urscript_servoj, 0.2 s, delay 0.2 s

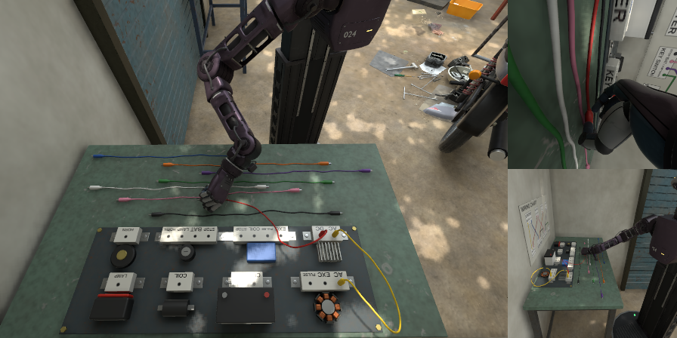R joints -16 54 -4 99 -12 -69 29, 353 -545 6, -23 -75 -62, 96 -29 0, 9, tips 15 24 91, 15 55 91, 6 37 62, -8 34 55, -18 33 50. Torso joints 695. Base. Camera 704 -507 636, -54 17 -83, 31 95 0
servoj([-0.2738, 0.9463, -0.0648, 1.7334, -0.2062, -1.2102, 0.5019])
rq_move(225)
set_thumb([0.015, 0.024, 0.091])
set_index([0.015, 0.055, 0.091])
set_middle([0.006, 0.037, 0.062])
set_ring([-0.008, 0.034, 0.055])
set_little([-0.018, 0.033, 0.050])
set_torso([0.695])
set_base([0.000, 0.000, 0.0000])

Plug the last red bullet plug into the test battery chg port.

servoj([-0.2696, 0.9369, -0.0721, 1.7190, -0.2168, -1.1974, 0.5065])
rq_move(238)
set_thumb([0.015, 0.028, 0.090])
set_index([0.016, 0.050, 0.091])
set_little([-0.017, 0.034, 0.050])
set_base([0.000, 0.000, 0.0001])
